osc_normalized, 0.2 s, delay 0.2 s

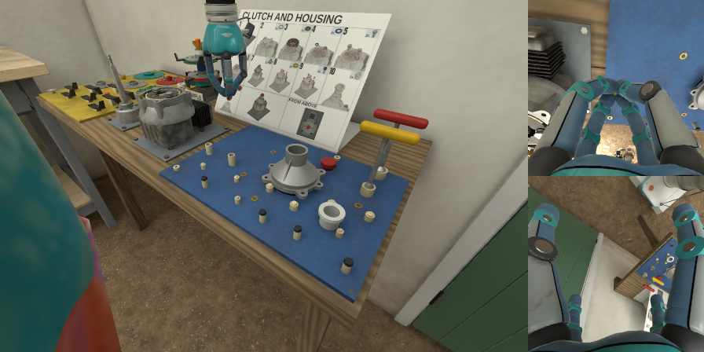R 383 -249 1301, 0 0 -100, 0 100 0, 126, tips 0 -73 123, 72 0 123, 0 72 123, -72 0 123. L 433 502 928, 0 1 -100, 87 -50 0, 1, tips 0 7 123, 8 0 123, 0 -8 124, -7 0 123. Base. Head 47 37. Camera 135 64 1090, 54 58 -61, 73 -68 0

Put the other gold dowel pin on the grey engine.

[0.000, 0.000, 0.000, 0.000, 0.000, 0.000, -1.00, 0.000, 0.000, 0.000, 0.000, 0.000, 0.000, 0.000, 0.000, 0.000, 0.000, 0.000, 0.000, -0.103, 0.219, 0.061, -0.001, 0.000, -0.009, 1.00, 0.000, 0.000, 0.000, 0.000, 0.000, 0.000, 0.000, 0.000, 0.000, 0.000, 0.000, 0.000, 0.000, 0.000, 0.000, 0.000, 0.000]
